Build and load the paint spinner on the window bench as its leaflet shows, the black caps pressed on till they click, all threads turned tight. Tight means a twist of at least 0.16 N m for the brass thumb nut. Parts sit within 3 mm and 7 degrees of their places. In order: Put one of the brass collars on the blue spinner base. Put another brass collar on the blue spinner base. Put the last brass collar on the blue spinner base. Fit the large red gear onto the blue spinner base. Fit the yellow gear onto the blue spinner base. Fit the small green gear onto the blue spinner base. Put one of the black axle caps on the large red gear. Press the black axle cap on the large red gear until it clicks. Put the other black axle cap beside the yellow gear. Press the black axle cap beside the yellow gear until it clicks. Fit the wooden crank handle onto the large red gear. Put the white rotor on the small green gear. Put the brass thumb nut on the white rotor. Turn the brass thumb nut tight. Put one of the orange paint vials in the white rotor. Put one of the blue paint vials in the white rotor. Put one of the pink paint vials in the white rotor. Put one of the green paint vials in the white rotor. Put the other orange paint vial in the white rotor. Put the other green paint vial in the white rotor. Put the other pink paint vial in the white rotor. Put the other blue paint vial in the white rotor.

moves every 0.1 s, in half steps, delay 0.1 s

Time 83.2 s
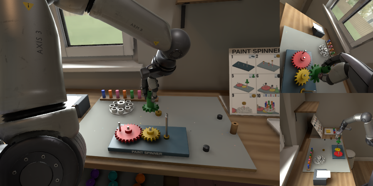C525 R511560373499600500452499588017t513524604i520553605m506554605r492536548e462483329

R562516493
R534516496
R515510498
hold
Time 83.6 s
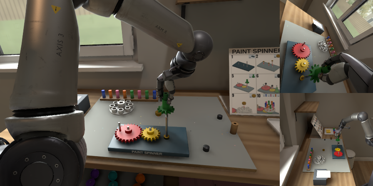C525 R521562372500600500451499587017t513524604i520553605m506554605r492536548e473485332

hold
hold
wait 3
R497502497502506500500
R498506493504510501500
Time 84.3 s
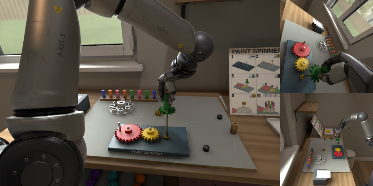C525 R522562372500600500452500587017t513524604i520553605m506554605r492536548e474485332

R498510493504510501500
R497510495m499495498r500500499
R496510499
R498510500
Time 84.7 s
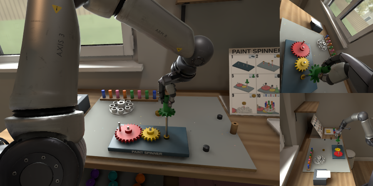C525 R522564371499600502455498590017t513524604i520553605m505554605r492536547e474485331

R498512500
R498518500
R498534500e513510514
R498550500e520514517
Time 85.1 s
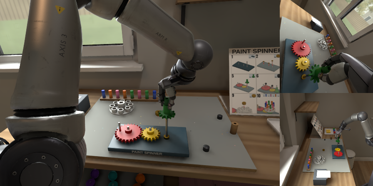C525 R522566371499600502456498590017t513524604i520553605m505554605r492536547e475485332

R498562500e528516521
R499570498e534518521
R498570500e536520519
R497568497e537520518
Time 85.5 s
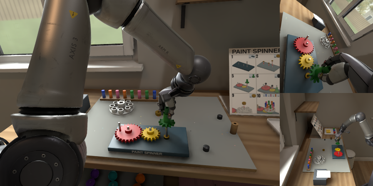C525 R522576371499600502456498590016t513524604i520553605m505554604r492536547e479487334

R499554498e532518514
R498536500
R498522500
R498516500
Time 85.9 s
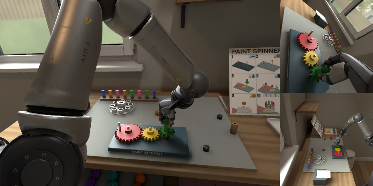C525 R522585371499600502456498590016t513524604i520553605m505554604r492536547e484490337

R498514500
R498514500
R498510500
hold
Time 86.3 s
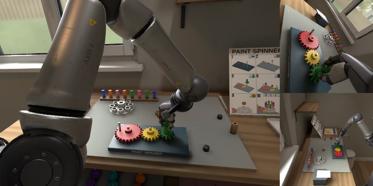C525 R522587371499600502456498590016t513524604i520553605m505554604r492536547e485491337

hold
hold
Rt500508498i500496499m500497499
Rt500503500i500499500m500499500
Rt500499500i500501500m500501500
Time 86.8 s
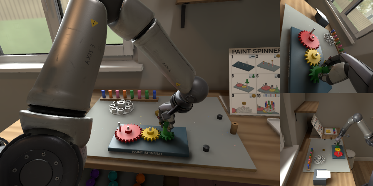C525 R522588371499600502456498590017t513524604i520553605m505554605r492536547e486491338

Rt500498500i500502500m500502500
Rt500497500i500503500m500503500
Rt500496500i500504500m500504500
Rt500496500i500506500m500504500r500499504
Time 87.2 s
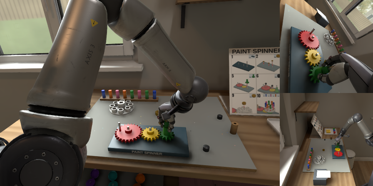C525 R522588371499600502456498590022t513522604i520555605m505557605r492536547e486491338

R498500500m500503500r500498505
Rt500498500r500498506
Rm501501500r500499505
hold
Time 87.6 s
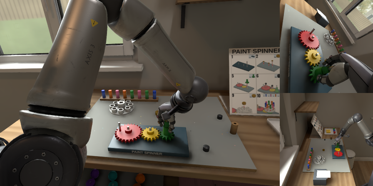C525 R522588371499600502456498590029t513518604i520561605m505560605r492534551e486491338

Rr500500502
hold
Rr500500501
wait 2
R498478500
R498454500
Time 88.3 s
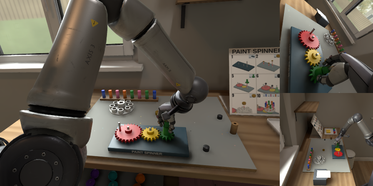C525 R522588371499600502456498590030t513518604i520561605m506561605r492534555e486491338

R499426498e461476484
R503406497e454474478
R518396492500506500500e459476475
R539398483500512500500e477482476
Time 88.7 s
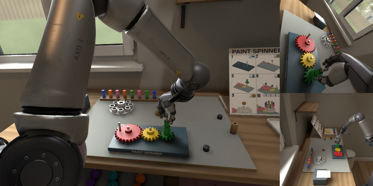C525 R522577371500600503456498590030t513518604i520561605m506561605r492534555e481488335

R569436472498520500500e506500500
R592480463498524500500e538520520
R603530460496526499500e569536528
R603562460498524500500e587542522
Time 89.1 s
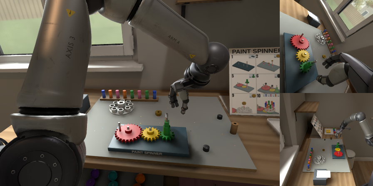C525 R533568367500600502465498594030t513518604i520561605m506561605r492534555e480487334

R594582462498522500500
R583590463498520500500
R569590470498516500500
R555586477498512500500
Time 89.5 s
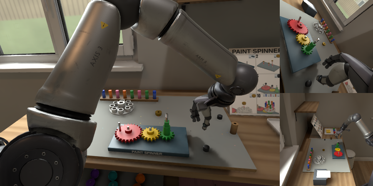C525 R546578361499600501476499597030t513518604i520561605m506561605r492534555e494494337

R537574485499508498500
R523560489500506498500e541536502
R512538495
hold
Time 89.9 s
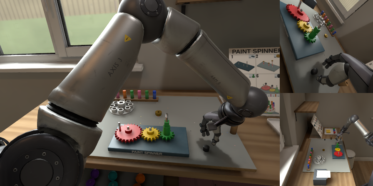C525 R554591358500600500481500598030t513518604i520561605m506561605r492534555e504501336

R500506498
hold
hold
hold
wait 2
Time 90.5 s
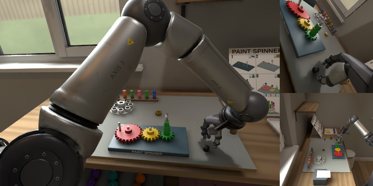C525 R555594358500600500482500598030t513518604i520561605m506561605r492534555e506502336

R491512502
R486528505
R484536506
R486536505t500501500i499499500
R489528501t500506499i499497499m500498500r500500499
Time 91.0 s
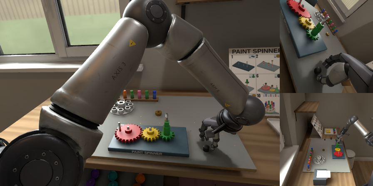C525 R554597358500600501482499598030t513518604i520561605m506561605r492534555e507503337

R494518500t500501500i500499500m500501500r500501500
Rm500499500r500500501
Rr500500501
hold
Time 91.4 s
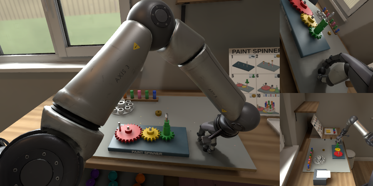C525 R553601359500600501482499598027t513520604i520560605m506560605r492534555e508504337

Rt500504500i500496500m500497500
Rt500505500i500495500m500496500
Rt500505500i500494500m500496500
Rt500504500i500494500m500496500
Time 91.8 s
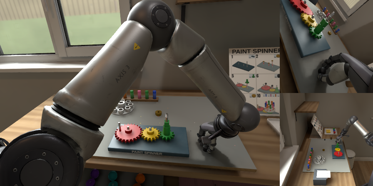C525 R553601359500600501482499598023t513522604i520557605m506557605r492534556e508505337

Rt500504500i500494500m500496500
Rt500504500i500494500m500496500
Rt500499500i499500500m500496501
Rt500502499i499497499m499500500
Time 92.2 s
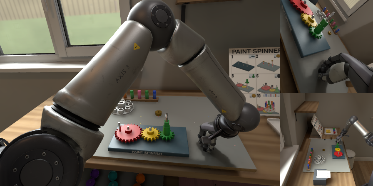C525 R553601359500600501482499598015t512525605i521552606m506553605r492534556e508504337

R498500500t501508498i499495498m499499499r500500499
Rt501512497i499494498m500498498r500500497
Rt501509498i499495499
hold
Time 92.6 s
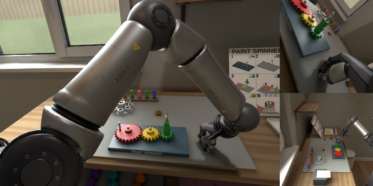C525 R553601359500600500482500598014t512525604i520551606m505552605r492534554e508505337

Rr500500498
Ri499494498r500500498
hold
Ri499495498r500500498
hold
R498496500
R494478500r500501498
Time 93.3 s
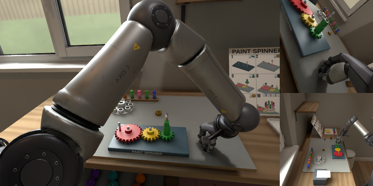C525 R553601359500600500482500598014t512525605i520551606m506552605r492534550e508505336

R486456499
R466436496
R442424494e428446500
R411424492e407438499
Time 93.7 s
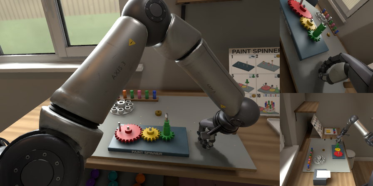C525 R551596359500600501482500598014t512525605i520551606m506552605r492535549e505501336

R391430491e392436495
R374440493t502509498i499494499m499497499r500501499e381440489
R365450495t502510497i499494498e376448483
R361460502t502511497i499493498m500496499
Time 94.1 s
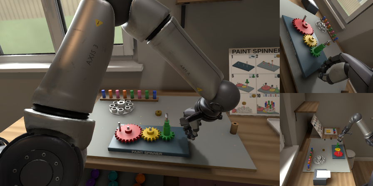C525 R538586358500600501482499598014t512525605i520551606m506552605r492535548e489491336

R361466512
R363476527
R367484545t501510497e371494482
R374496559e379508490
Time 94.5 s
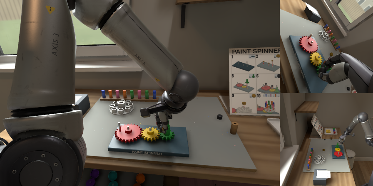C525 R514579360500600501482499598014t512526604i520551606m505552605r492536548e468485332

R382506569e391518497
R395518566e413522501
R411528558
R438534548
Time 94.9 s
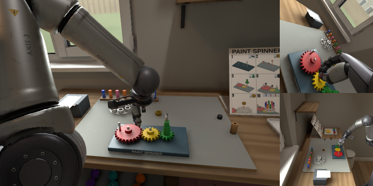C525 R496579370500600500482500598014t512526604i520551606m506552605r492536548e450487331

R464534538
R483524525
hold
hold
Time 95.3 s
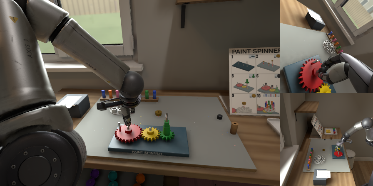C525 R488584376500600500482500598014t512526604i520551606m506552605r492536548e445490334

R498500501500500500500
hold
hold
hold
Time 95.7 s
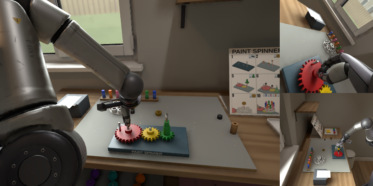C525 R488585378500600500482500598014t512526604i520551606m506552605r492536548e446490335

R499498498
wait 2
R499502498498500500500
R499506496
R499510496497500497500
R499510496
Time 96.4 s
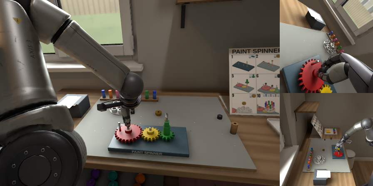C525 R488585377500600500482500598014t512526604i520551606m506552605r492536548e446490335

R499510498
R498512500500500500500
R498512500
R498512500
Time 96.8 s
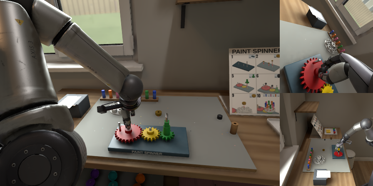C525 R488587377501600498482502598014t512526604i520551606m506552605r492536548e446491336

R498508500
hold
hold
hold
